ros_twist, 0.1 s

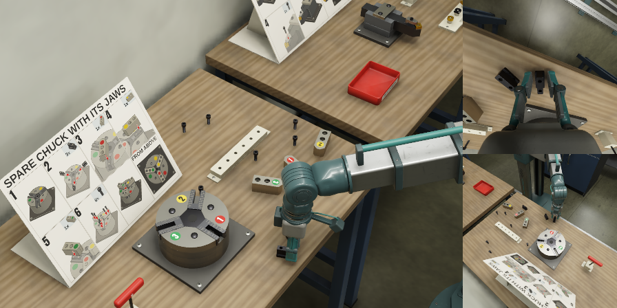R 494 -454 29, 1 0 -100, 91 42 0, 28. Base. Camera 1376 56 1390, -55 -43 -72, -61 79 -1

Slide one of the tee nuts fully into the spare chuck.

twist: {linear: {x: 0.000, y: 0.000, z: 0.000}, angular: {x: 0.00, y: 0.00, z: 0.00}}
gripper: {position: 0.000}
cmd_vel: {linear: {x: 0.000, y: 0.000}, angular: {z: 0.00}}
